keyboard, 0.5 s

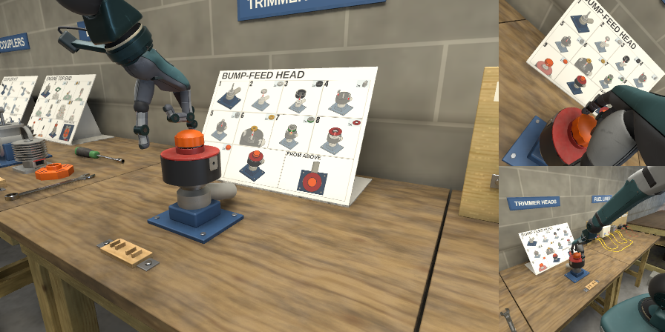R -134 99 521, 0 100 0, 65 0 76, 57, tips 15 0 124, 19 101 124, 6 44 74. Base. Camera 263, -1 29 96, 100 2 0

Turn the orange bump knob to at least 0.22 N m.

> d2 f1 s31 e3 x15 index -3 -9 2 B 0 0 -0.1
